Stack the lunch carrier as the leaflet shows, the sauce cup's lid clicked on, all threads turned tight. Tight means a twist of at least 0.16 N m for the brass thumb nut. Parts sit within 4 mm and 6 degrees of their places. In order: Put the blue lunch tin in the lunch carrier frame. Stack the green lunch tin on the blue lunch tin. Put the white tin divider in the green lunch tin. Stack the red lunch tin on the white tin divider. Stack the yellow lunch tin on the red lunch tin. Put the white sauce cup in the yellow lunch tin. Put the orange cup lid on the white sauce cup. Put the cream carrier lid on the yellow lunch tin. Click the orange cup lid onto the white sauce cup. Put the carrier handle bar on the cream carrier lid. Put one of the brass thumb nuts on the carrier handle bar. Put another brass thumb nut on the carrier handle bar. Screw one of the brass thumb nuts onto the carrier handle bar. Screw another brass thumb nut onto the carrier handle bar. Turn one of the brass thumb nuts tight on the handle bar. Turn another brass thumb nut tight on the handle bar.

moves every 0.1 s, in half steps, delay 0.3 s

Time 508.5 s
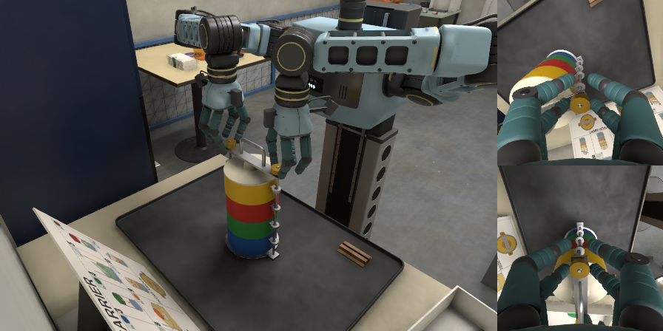C534 R486595425500600500587500549019t519482631i519517630m481519632r481479632e461551497 L517595396500600500529500404018t519518631i519484630m481480631r481520631e592538383

R499500503500480500500i500506500m500505499r500497499 Lr500496499
R485498501499400498500t500497500 L501500502
R478498497499360498500m500501500
R476500494500344500500 Lm500504499r500495498
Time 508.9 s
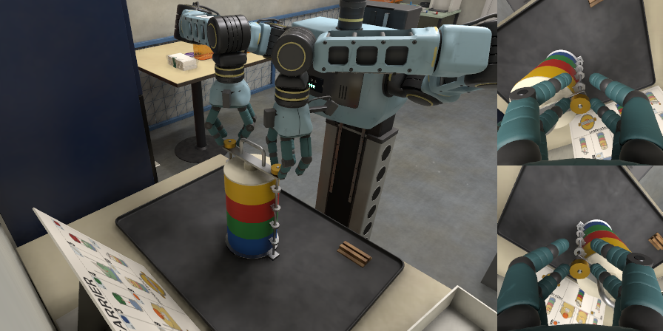C534 R488595426500600500599500489030t519477631i519523631m481524631r481477631e462549497 L517595396500600500529500404020t519518631i519482631m481481631r481520632e592538383

R480500490500338500500
R484500485499336503500
R487498481498336501500t500504500i500496500m500495500r500504500
R493498479498336501500 Lr500495498
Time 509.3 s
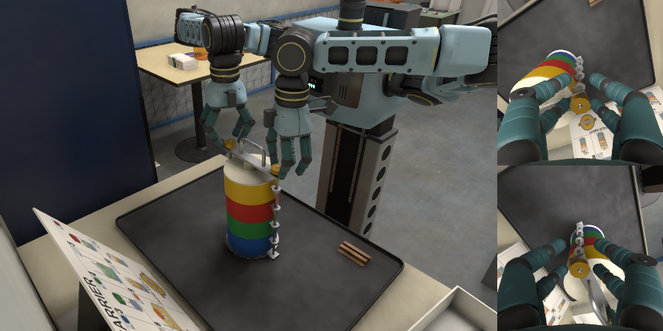C534 R485595425501600500585499553033t519475631i519524631m481525631r481476631e461552497 L517595396500600500529500404020t519518631i519482631m481481631r481520632e592538383

R496500478498340501500t500504500i500496500m500495500r500504500 Lm500505499r500494498
R500500483498380501500i500497499m500496499r500503499
R501500491498428501500t500513495i500480492m500479492r500521492
Rt500525488i500463479m500462478r500538479
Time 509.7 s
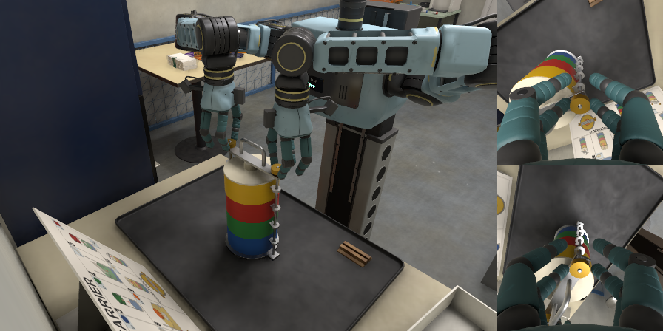C534 R483595422501600500513500599027t519479631i519521631m481521631r481478631e462555494 L517595396500600500529500404020t519518631i519482631m481481631r481519631e592538383

R501498502t500529483i500459470m500455467r500545468 Lm500506499r500493498
Rt500490505i500514507m500500501r500500501
Ri500517508
R499498504500504500500t500489505r500500501
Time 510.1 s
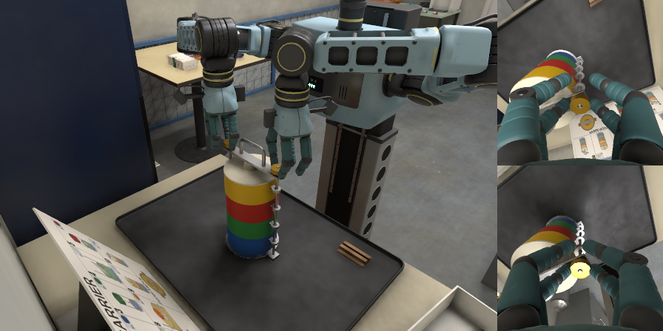C534 R483595420500600500472500596000t519492626i519502624m481518630r481482630e463555492 L517595396500600500529500404020t519518631i519482631m481481631r481519631e592538383

R499500509500542500500t500495502 Lm500506498
R500500517500586500500m500498500e495490510 Lr500492498
R502500523500624500500m500497499r500503500e493488515
R505500526502642499500t500501500i500500499e493484517 Lm500507498
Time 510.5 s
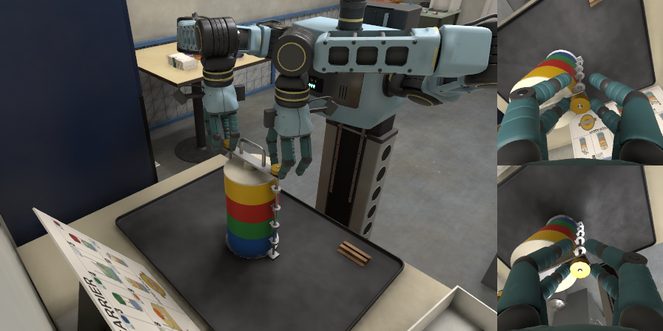C534 R483595420500600500472501596018t519482631i519516631m481520632r481480631e463555493 L517595396500600500529500404020t519518631i519482631m481481632r481519631e592538383

R509498524502650499500i500499500m500496499r500505499 Lr500492498
R513498523502652499500
R518498519500652500500r500505499 Lr500491498
R519498517500646500500t500495500i500505500m500501499r500501499 L501498502500502500500t500505500i500495500m500502498r500496498
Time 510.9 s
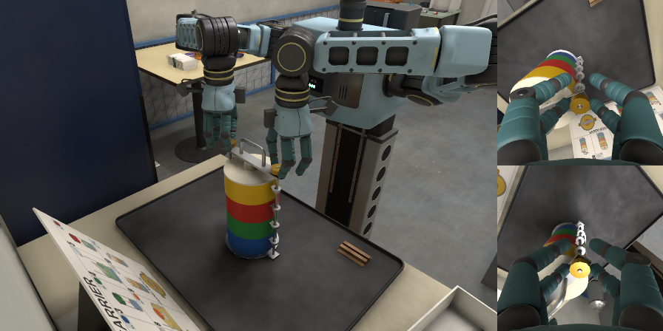C534 R483595423500600500534500594021t519482631i519518631m481519631r481480632e461553496 L517595396500600500529500404020t519518631i519482631m481481632r481519631e592538383

R512500510500584500500t500491500i500509500m500506499r500495499 L502498499500520500500t500507500i500493500m500499498r500500498
R503500503500510500500m500508499r500494498 L502500495500538500500m500498498r500501498
R499502492500448500500r500494499 L502500495500540500500m500498499r500501499
R505504479500420500500 Lm500497499r500502499
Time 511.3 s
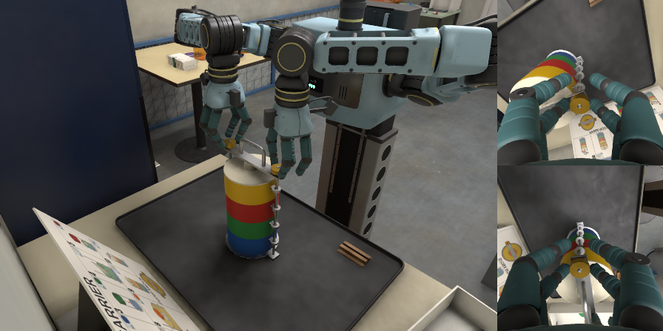C534 R486595425500600500591500541024t519480631i519520631m481520631r481479632e461551497 L517595396500600500528500404025t519521631i519480631m481480631r481519631e592538383

R524512461500432500500m500501500 Lm500497501r500504501
R543518448500458500500i500501500 Lm500497501r500504501
R543528455
R530538472 Lm500499501
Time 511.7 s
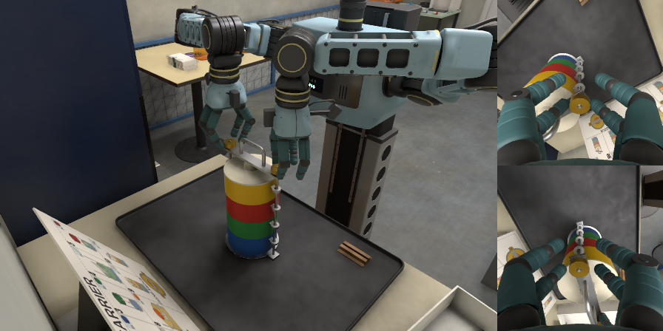C534 R487596423500600500578500562037t519473631i519526631m481527631r481473631e462552494 L517595395500600500510500400034t519525631i519475631m481477630r481522630e593539382

R513538489
R504534499 L499498504
R501524504r500500501
Rm500500501r500500501
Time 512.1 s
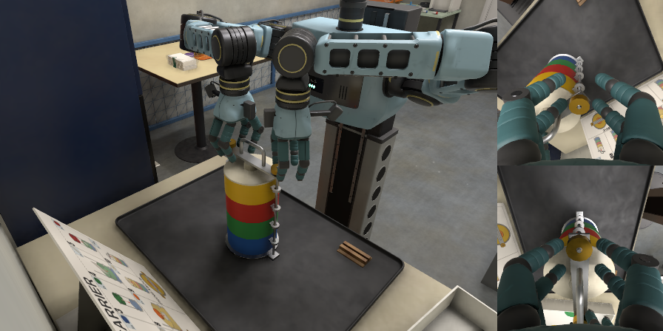C534 R492600417500600500573500569038t519473631i519527631m481527631r481473631e466554488 L517595395500600500509500400034t519525631i519475631m481475631r481524631e593539382

hold
Rm500501502
Rr500501502
hold
